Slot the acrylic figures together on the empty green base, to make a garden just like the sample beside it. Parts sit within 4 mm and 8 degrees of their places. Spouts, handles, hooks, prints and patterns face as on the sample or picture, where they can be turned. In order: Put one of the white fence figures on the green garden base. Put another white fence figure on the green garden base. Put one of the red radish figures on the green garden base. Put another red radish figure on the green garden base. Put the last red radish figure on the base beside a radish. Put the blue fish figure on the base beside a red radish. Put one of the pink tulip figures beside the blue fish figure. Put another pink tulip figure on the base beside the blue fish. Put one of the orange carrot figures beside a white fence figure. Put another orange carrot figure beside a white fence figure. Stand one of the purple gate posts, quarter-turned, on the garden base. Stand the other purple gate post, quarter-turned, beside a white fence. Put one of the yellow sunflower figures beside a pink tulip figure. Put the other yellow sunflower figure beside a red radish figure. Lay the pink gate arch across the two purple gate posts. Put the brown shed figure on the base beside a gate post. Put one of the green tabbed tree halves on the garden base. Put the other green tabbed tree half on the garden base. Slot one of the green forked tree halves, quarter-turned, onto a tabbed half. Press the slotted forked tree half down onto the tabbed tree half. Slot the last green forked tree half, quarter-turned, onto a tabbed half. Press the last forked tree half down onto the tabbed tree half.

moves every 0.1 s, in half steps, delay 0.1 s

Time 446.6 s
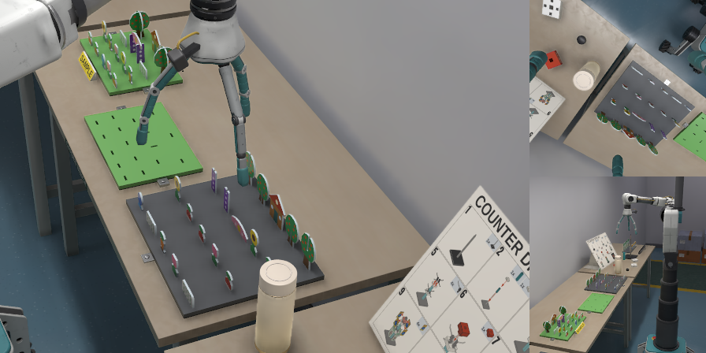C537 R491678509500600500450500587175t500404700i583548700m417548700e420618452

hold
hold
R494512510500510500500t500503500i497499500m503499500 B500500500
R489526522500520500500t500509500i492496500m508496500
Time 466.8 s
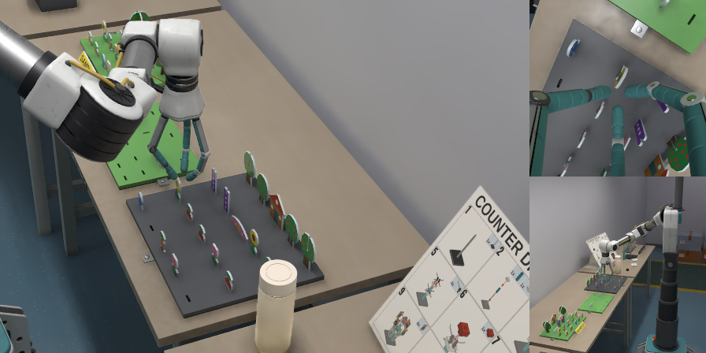C537 R477761592500600501592500540019t500484699i514508700m486508699e450669505

R515552461
R506544481
R500528494498500499500
hold
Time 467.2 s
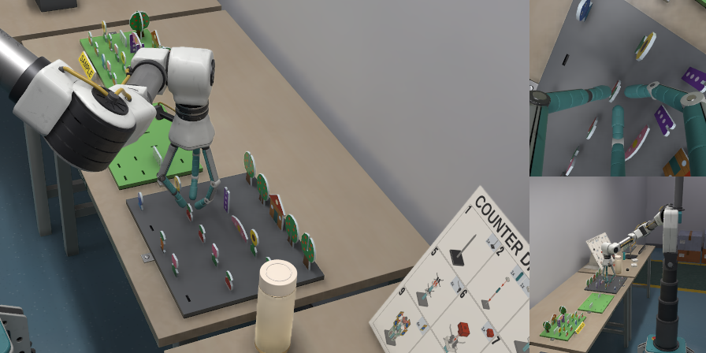C537 R480770585500600500592500540019t500484699i514508700m486508699e449670503

hold
hold
hold
R497498500t500505500i496497500m504497500
R496500499
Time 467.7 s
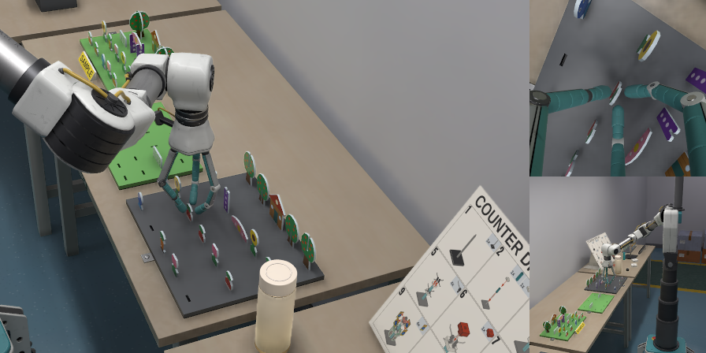C537 R480771585500600500592500540019t500485699i514508700m486508699e449671503

Rt500505500i496497500m504497500
R496500499t500505500i495498500m504498500
R497500500t500505500i495498500m504498500
R497498500t500500499i499500500m505497500
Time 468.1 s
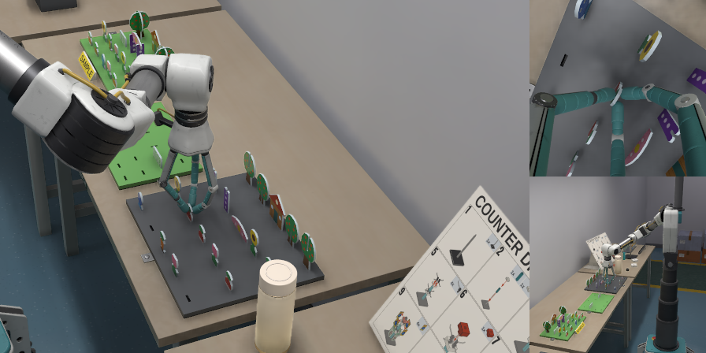C537 R480771585500600500592500540007t500491700i508505700m491505700e449671503

R497482500t500499499
R496462502m505496499
R492428512t500513496i486491494m512493494
R481406526t500524491i473484487m523486487
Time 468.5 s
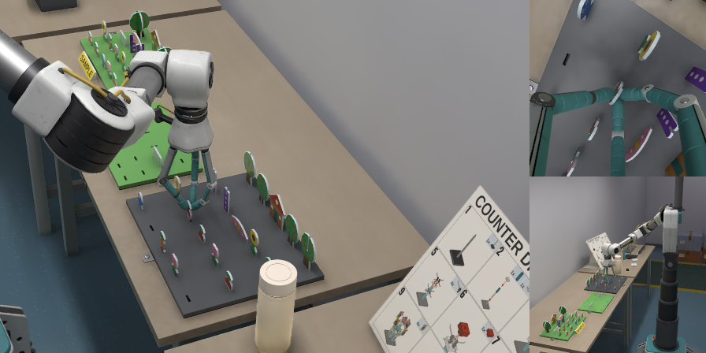C537 R480767585500600500592500540002t500491699i506504699m496503700e449669502

R464400551t500530486i466479480m532480480
R445410574t500528487i468479481e521488537
R431432596i468479480e520502559
R423452608t500526488m531479480e517514578
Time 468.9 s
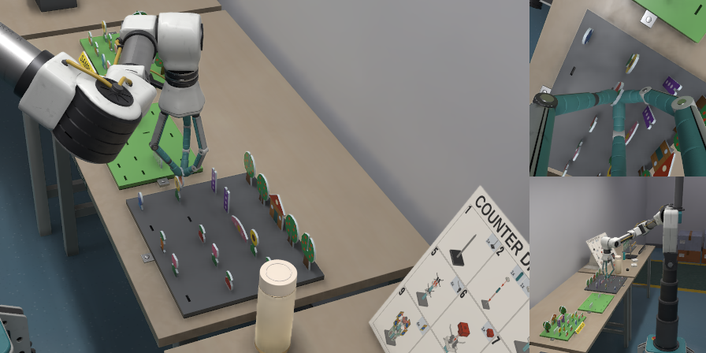C537 R474753594500600500592499540000t500494698i504504699m497504699e451667504

R418472614e511524591
R415484617501500498500
R415494617
R414500616
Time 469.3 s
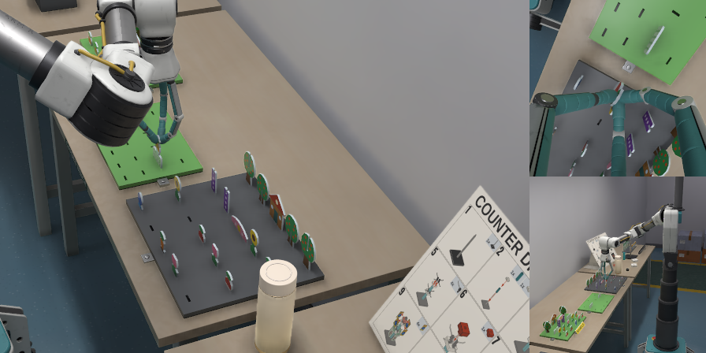C537 R460749614501600500592499540000t500493698i504504698m497504699e453672523

R414506616
R414510616501500498500
R415514617m530478480e476526614
R415518617e472522616
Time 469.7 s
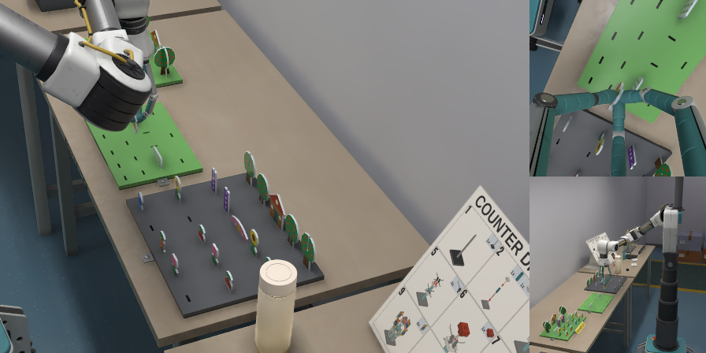C537 R446750634501600501592499540000t500493698i504504698m496504699e450678542

R417522616e463520616
R415528614500500497500e455520614
R418536611e447520610
R420544605e443520604
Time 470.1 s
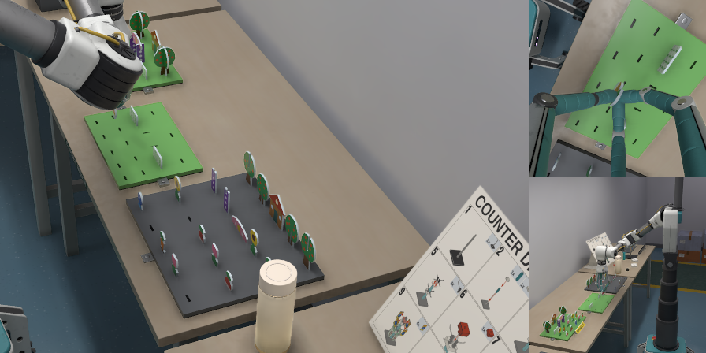C537 R435754650502600500592498540000t500493698i504504698m496503699e446680557

R433552590e443520585
R447556571e450518565
R468552544e463514540
R483544523504500498500
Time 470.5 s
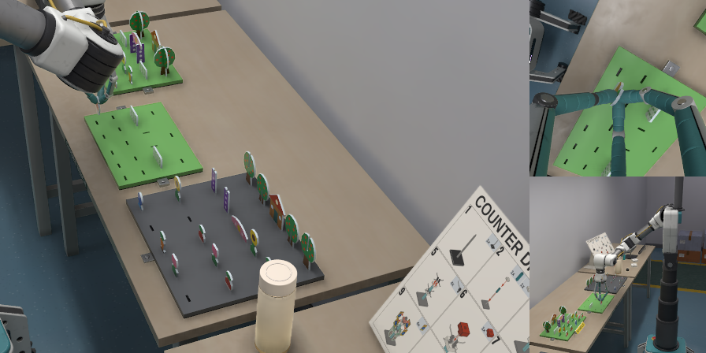C537 R424764665502600500592498540000t500493698i504504698m496503699e435684575

R492528509m530477480
R496514502
hold
hold
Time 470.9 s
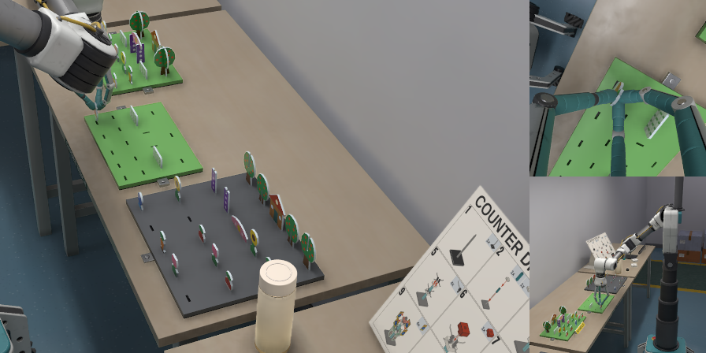C537 R423768667503600501592497540000t500493698i504504698m496503699e433685575

hold
R497498500498498499500
R497500500496492499500
R497500500491488498500
R497504500
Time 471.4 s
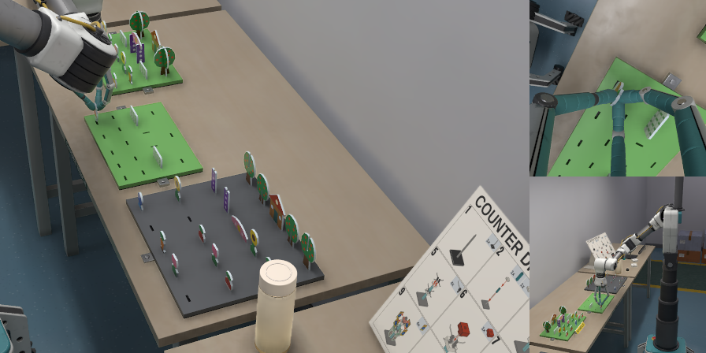C537 R423768666503600500591497542000t500493698i504504698m496503699e433685576

R497508500496494499500
R497512500t501526488m529476480
R497512500
R497512500
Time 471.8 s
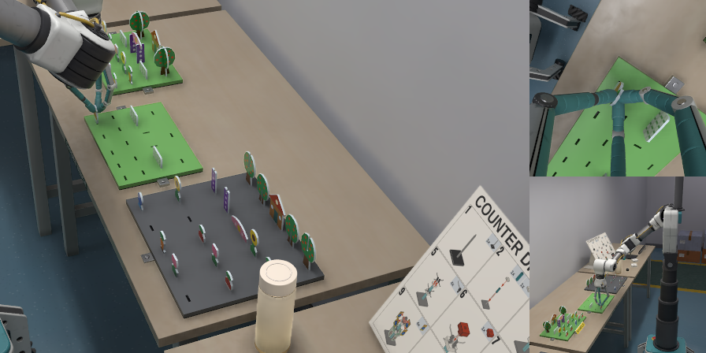C537 R423770666504600498589498545000t500493698i503504698m496503699e432685578

R497512500
R497514500
R497516500
hold
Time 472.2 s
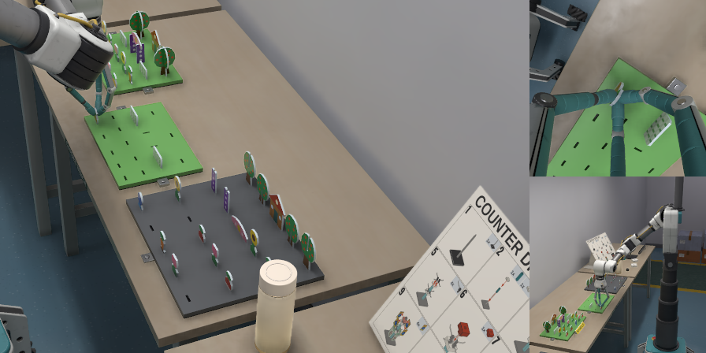C537 R423771666504600498589498545000t500493698i503504698m496503699e432685578

hold
hold
R500504500t501520492i476485487m523482487
R500500500t500507497i491495496m508493496
Rt500499500i501500500m499500500
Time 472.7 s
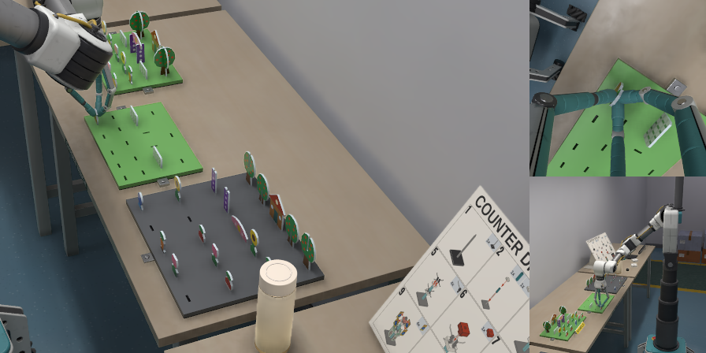C537 R423772666504600498589498545000t500492698i504504698m496503699e431685578

R500496500498500499500t500499500i501501500m499501500
R500482500t500499500i501500500m499501500
R501462496t500499500i501500500m498501500
R513438479t500495500i506502500m494503500
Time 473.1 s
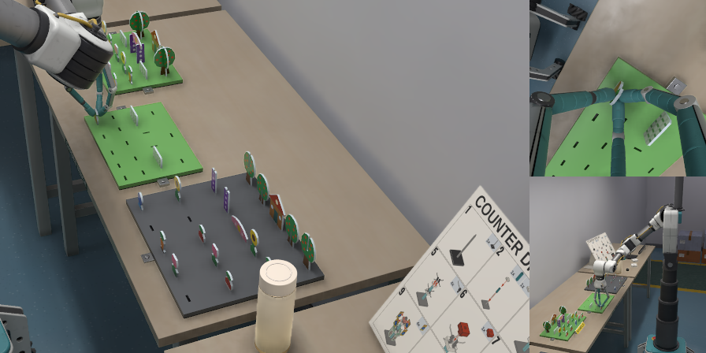C537 R423771666504600497589498545005t500490699i506505699m494505699e431685578

R528424455t500493500i507503500m494503500e552476452
R548428425502502501500t500496501e565478421
R563442402i503501501m497501501e566480399
R572458388500502503500e559484385
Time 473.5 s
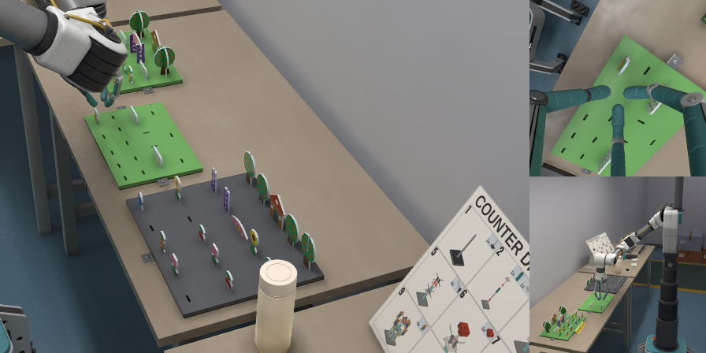C537 R430759656504600499589497545018t500484699i513508699m487508699e441682567

R575470382m499500500e553482380
R576480381499502502500e546480379
R577486379499502502500
R577488379
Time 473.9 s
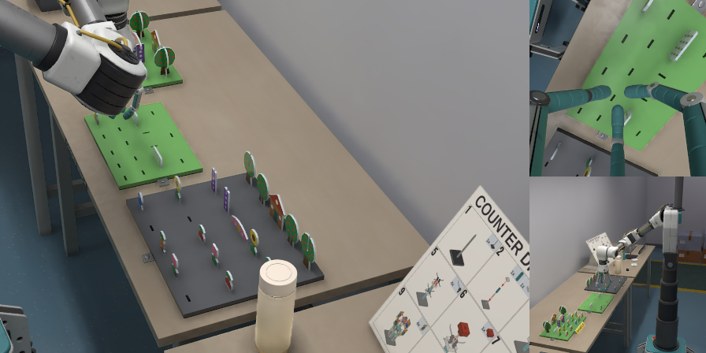C537 R443755637503600499590498544019t500484699i513508700m487508699e449679546

R576490381499502502500
R578494382500502500500
R579496381500502500500
R577498379500502500500e508462383
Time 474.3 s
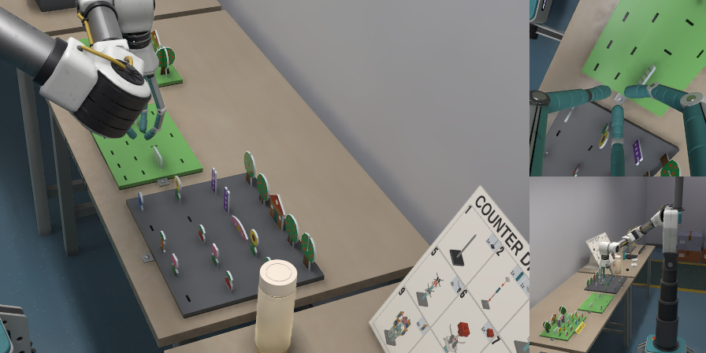C537 R455754619502600499590498543019t500484699i513508700m487508699e452676531

R577500379500502503500e503458386
R577502379e498456392
R577506379500502503500e492458398
R577510379500504500500e487460405
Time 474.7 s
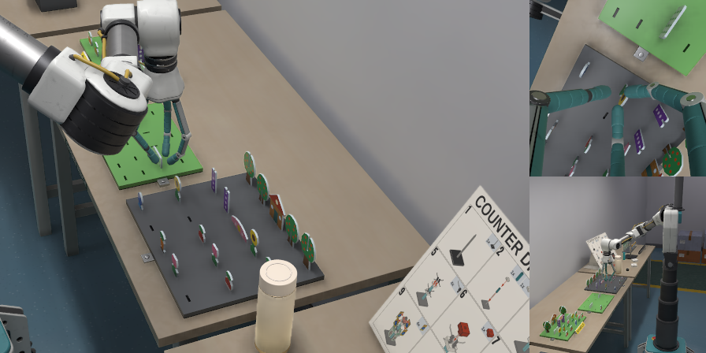C537 R468754599501600499591499542019t500484699i513508700m487508699e452670512

R578516382e485464413
R575526385500502500500e481468421
R570538391500502500500e482476438
R556554413
